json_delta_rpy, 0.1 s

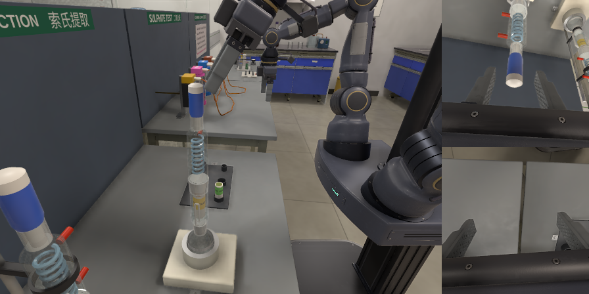R 338 -368 268, 0 0 -100, 0 100 0, 110. L 554 242 467, 50 0 -87, 0 100 0, 53. Camera 548 650 561, -2 -88 -48, -100 1 1

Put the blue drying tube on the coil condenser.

{"right": {"position": {"x": -0.5, "y": 0.0, "z": 0.2}}, "left": {"position": {"x": -19.6, "y": 0.1, "z": 2.9}}}
